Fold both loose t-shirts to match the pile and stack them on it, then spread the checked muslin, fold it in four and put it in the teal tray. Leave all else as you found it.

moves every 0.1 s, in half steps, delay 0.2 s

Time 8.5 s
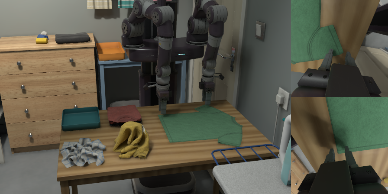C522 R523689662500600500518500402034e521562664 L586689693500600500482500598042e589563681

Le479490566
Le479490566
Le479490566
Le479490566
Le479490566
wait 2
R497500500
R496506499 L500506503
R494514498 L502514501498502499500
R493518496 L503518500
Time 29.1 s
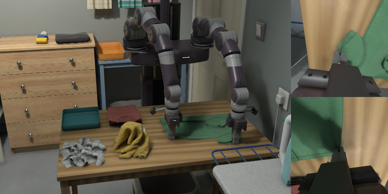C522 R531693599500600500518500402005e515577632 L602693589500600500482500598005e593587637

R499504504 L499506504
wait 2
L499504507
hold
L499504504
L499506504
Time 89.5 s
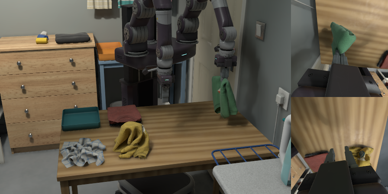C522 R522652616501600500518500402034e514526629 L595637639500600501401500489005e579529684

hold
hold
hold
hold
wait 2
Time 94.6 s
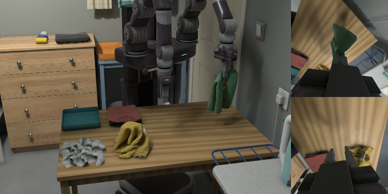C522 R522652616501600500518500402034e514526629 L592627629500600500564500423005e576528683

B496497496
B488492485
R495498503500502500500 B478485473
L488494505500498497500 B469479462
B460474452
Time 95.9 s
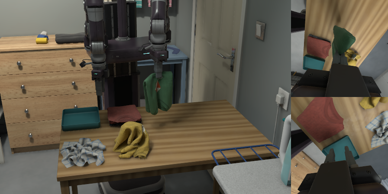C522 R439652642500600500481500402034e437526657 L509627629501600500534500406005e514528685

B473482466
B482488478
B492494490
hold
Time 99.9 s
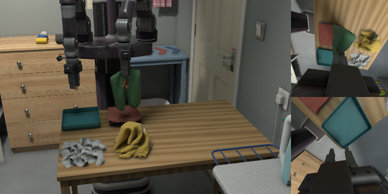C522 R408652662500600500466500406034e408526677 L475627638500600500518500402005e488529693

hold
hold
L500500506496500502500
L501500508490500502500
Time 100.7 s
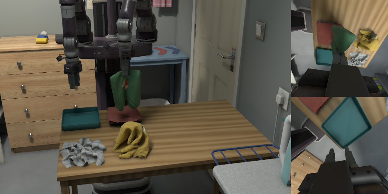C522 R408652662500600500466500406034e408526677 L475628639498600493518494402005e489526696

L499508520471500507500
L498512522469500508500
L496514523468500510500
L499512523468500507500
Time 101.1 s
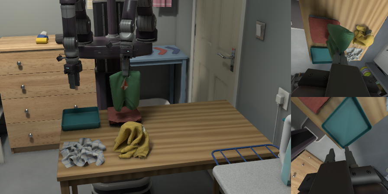C522 R408652662500600500466500406034e408526677 L474630643493596472519474405005e489521702

L498514522468500507500
L496514520468500507500
L496514520472498502500
L497512519477496494500
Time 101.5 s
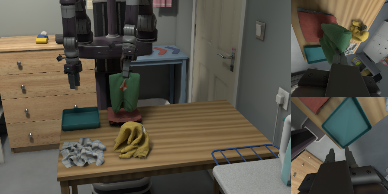C522 R408652662500600500466500406034e408526677 L474634648487586450521453414005e489521704

L496512517486494483500
L493510518492492475500
L490510518496490473500
L488508514497492476500
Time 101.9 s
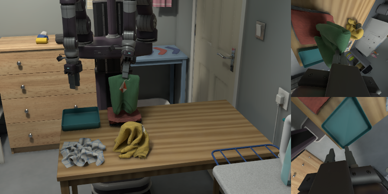C522 R408652662500600500466500406034e408526677 L473637652492577436521439424005e483525703

L489504509496494483500
L494502508496494489500
hold
hold
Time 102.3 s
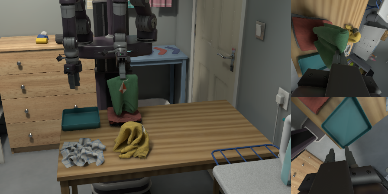C522 R408652662500600500466500406034e408526677 L470639655509575434514434426005e472528704

L502498501500500500500
hold
hold
hold
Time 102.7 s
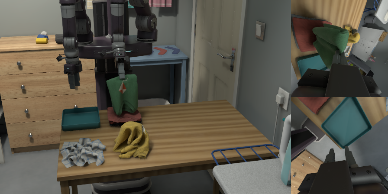C522 R408652662500600500466500406034e408526677 L470639655512574434514433427005e470529704

hold
hold
hold
L503496500
L503494497498500499500
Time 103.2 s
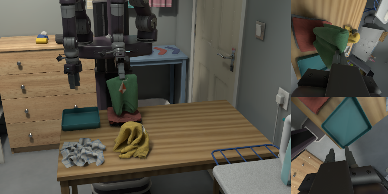C522 R408652662500600500466500406034e408526677 L470639655512574434514433427005e470529704

L504492493
L502488488496500499500
L503486484
L504484483496500499500
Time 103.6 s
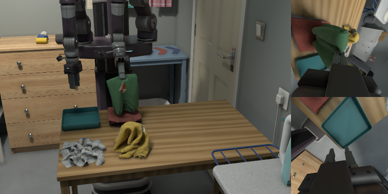C522 R408652662500600500466500406034e408526677 L470638653513574434513432427005e471528704

L505484478496500499500
L505486475493500499500
L506488474
L508492472496500499500
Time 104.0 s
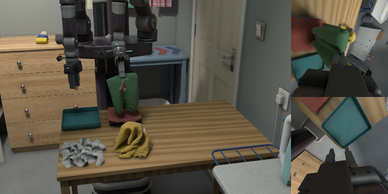C522 R408652662500600500466500406034e408526677 L471635648513572431513430430005e472527704

L507496470496500499500
L507498467
L507498467
L510498466
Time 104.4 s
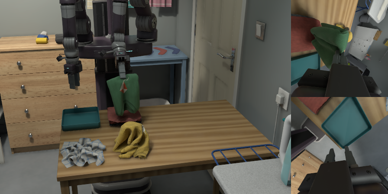C522 R408652662500600500466500406034e408526677 L472634641514570429513428432005e474528701

L510500466
L507500467
L506504471
L506506474
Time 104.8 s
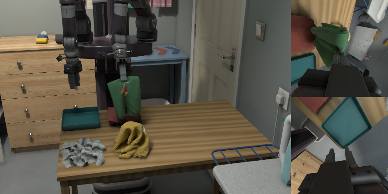C522 R408652662500600500466500406034e408526677 L474635633514569429513428432005e476530698

L505514478
L504522485
L502520504
L498512524
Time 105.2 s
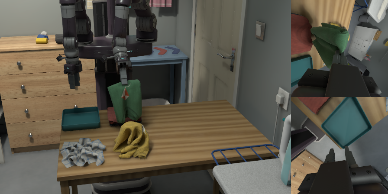C522 R408652662500600500466500406034e408526677 L475638627514569429513428432005e477533694

L495508537
L494510542
L493510539
L494510535
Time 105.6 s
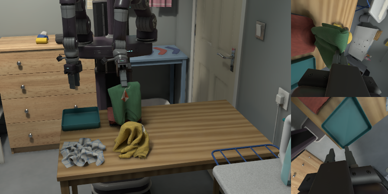C522 R408652662500600500466500406034e408526677 L474641632514569429513428432005e476535693

L494510535
L494510535
L496512536
L496512533
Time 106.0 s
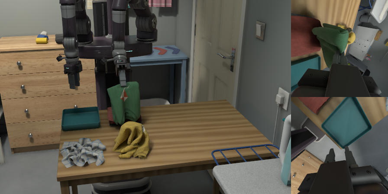C522 R408652662500600500466500406034e408526677 L472644640514569429513428432005e472536695

L497516531503500500500
L497516529504500501500
L497518526504500501500
L497518526504500501500
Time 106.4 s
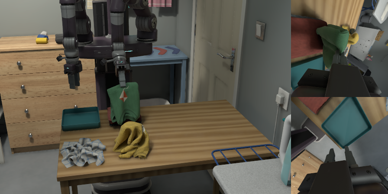C522 R408652662500600500466500406034e408526677 L471647646514570430513429431005e469538696

L498518522504500501500
L497516519504500501500
L499514517504500501500
L498512514
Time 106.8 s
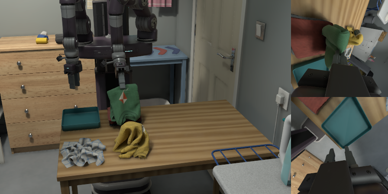C522 R408652662500600500466500406034e408526677 L470652651513573433513431429005e467541697

L499508510502502501500
L499504507
L502502504
hold
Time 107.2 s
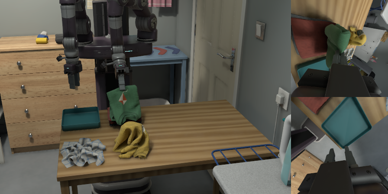C522 R408652662500600500466500406034e408526677 L470654654512574434513433427005e465542696

hold
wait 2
L501502508
L500506513503500500500
L499512517504498501500
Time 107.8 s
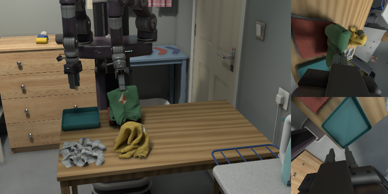C522 R408652662500600500466500406034e408526677 L470654654512574434513433427005e465543696

L498516522504498501500
L497520526504500501500
L497522529506500502500
L497524529507500501500
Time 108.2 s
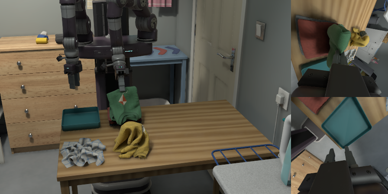C522 R408652662500600500466500406034e408526677 L469657657512576436514435425005e463545697

L498526527507500501500
L498528527509500502500
L497528526510500503500
L498530524510500503500
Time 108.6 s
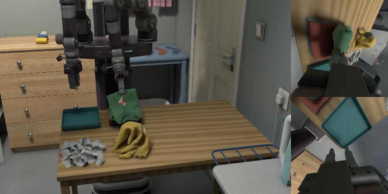C522 R408652662500600500466500406034e408526677 L468663663512579440515439422005e460548697

L499530523510500503500
L499530523512500502500
L498530522512500502500
L497528519510500503500
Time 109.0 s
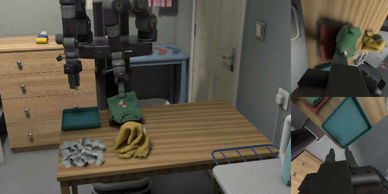C522 R408652662500600500466500406034e408526677 L467670668510584446516445418005e459553696

L498526514509502502500
L499518510507502501500
L501512508506500502500
L500506506
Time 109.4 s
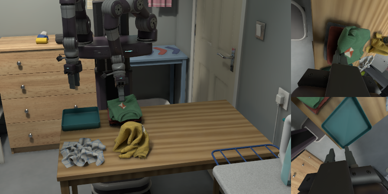C522 R408652662500600500466500406034e408526677 L467677671509588453516452414005e458557695

hold
hold
L502498501
hold
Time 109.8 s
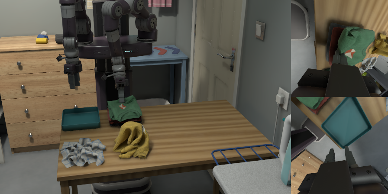C522 R408652662500600500466500406034e408526677 L467679672509589455517454413005e458559694

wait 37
L500498503500500500508
hold
L502500501500500500510
L500500503500500500504
hold
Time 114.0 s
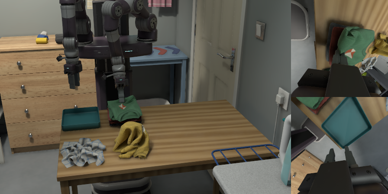C522 R408652662500600500466500406034e408526677 L467679672509589455516454413015e458559694

L499500504500500500507
L499500504500500500518
L499500504
L499500507502500501500
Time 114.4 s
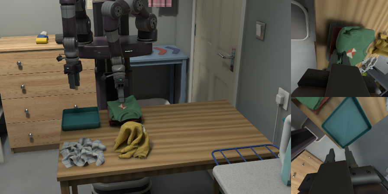C522 R408652662500600500466500406034e408526677 L466679672509589455516455412027e457559694

L498498512
L497498516503500500503
L498496522504500501500
L498496522504500501500
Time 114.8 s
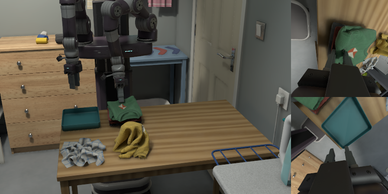C522 R408652662500600500466500406034e408526677 L466679674509590456517455412030e457559695

L499496520504500501500
L497494519506500502503
L498490514508500506500
L499484510511502509500
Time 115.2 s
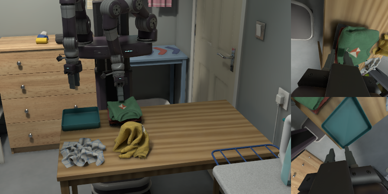C522 R408652662500600500466500406034e408526677 L465679678508591460517459410033e456558697

L501476508514502512500
L501470508514502514500
L504468508514502514500
L506466508514504509500
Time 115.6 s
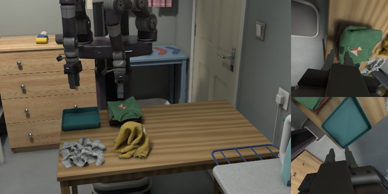C522 R408652662500600500466500406034e408527677 L464674680501595468519468407033e461552696

L512466505514514502500
L516468500514520496500
L522468492512522495500
L529470490512524495500
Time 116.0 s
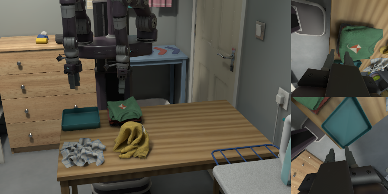C522 R408652662500600500466500406034e408526677 L466667681495598479513479403033e470543696

L532472487512524495500
L532474487511520493500
L529476488508516494500
L525482489505514497500
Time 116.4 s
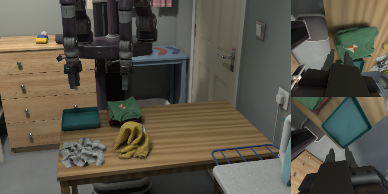C522 R408652662500600500466500406034e408527677 L472661678496599488494488401033e478536696

L519488493505510497500e518494500
L514492496504506498500e512498502
Le506498500
hold
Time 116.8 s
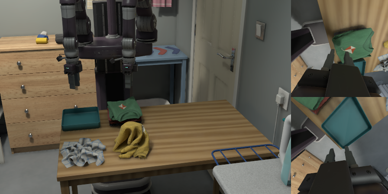C522 R408652662500600500466500406034e408527677 L477657676498600494484493401033e483532695

hold
hold
hold
hold
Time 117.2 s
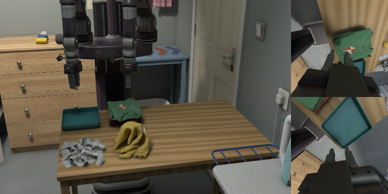C522 R408652662500600500466500406034e408527678 L478657675498600494484494401033e484532695

hold
L499498502
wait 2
L503500503500504500500
L503500503500506500500
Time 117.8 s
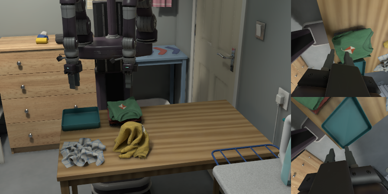C522 R408652662500600500466500406034e408527678 L477657675498600494484494401033e484532695

L504498501500510500500
L507498501500514500500
L507500501500516500500
L507500501501518498500
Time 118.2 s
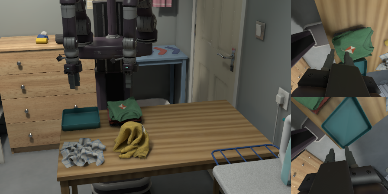C522 R408652662500600500466500406034e408527678 L478657675498600494478494403033e484532695

L510500501501522498500
L511500499501524498500
L511500499500526500500
L511500499500530500500
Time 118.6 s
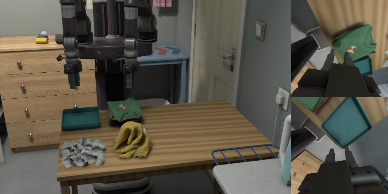C522 R408652662500600500466500406034e408527678 L480657675498600495463495407033e486533695

L513500500500532497500
L512502502500532497500
L511502499501532498500
L511500499501532498500
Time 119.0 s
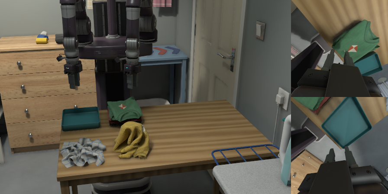C522 R408652662500600500466500406034e408527678 L482657674498600496442495418033e488533695

L513500500501534498500
L511502499501534498500
L510502501501534498500
L510502501501534498500
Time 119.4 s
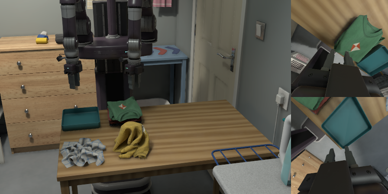C522 R408652662500600500466500406034e408527678 L485658673498600498423497436033e490534694

L511502499501534498500
L510502501501534498500
L507502501501532498500
L507502501501532498500
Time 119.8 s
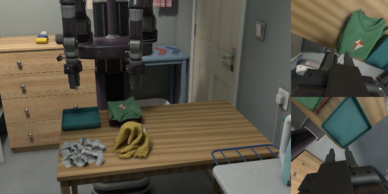C522 R408652662500600500466500406034e408527678 L487659673499600499409499459033e491535694

L508502499500534497500
L508502499498534499500
L506502500500534500500
L506502500500534500500
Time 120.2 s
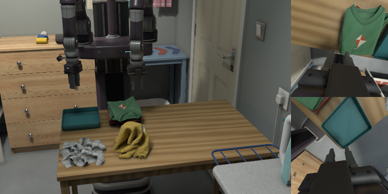C522 R408652662500600500466500406034e408527678 L488660673500600500401500484033e492535693

L506502500500534500500
L506502500500534500500
L506502500500534500500
L507502501500534500500
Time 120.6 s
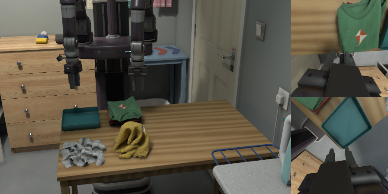C522 R408652662500600500466500406034e408527678 L490660672500600500401500510033e492536692

L506502502500534500500
L504504501500534500500
L506504500500532500500
L506504500500532500500
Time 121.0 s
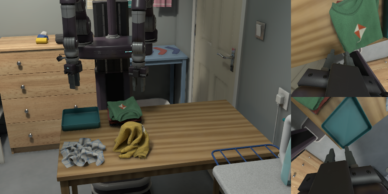C522 R408652662500600500466500406034e408527678 L491661672500600500407500536033e493537691

L504504501500534500500
L503504503500532500500
L503502500500530500500
L503502500498530499500
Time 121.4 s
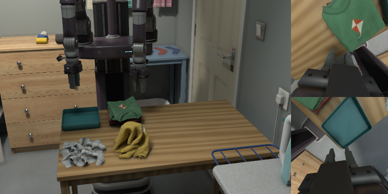C522 R408652662500600500466500406034e408527678 L492662671500600500419500559033e494538690

L502504501497528500500
L502504501499526502500
L503502500500522500500
L502500501500520500500
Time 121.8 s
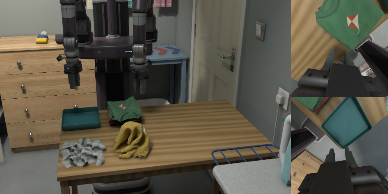C522 R408652662500600500466500406034e408527678 L492664671500600500435500576033e494539690

L502500501500516500500
L502502501500514500500
L502502501500510500500
L500500503500508500500
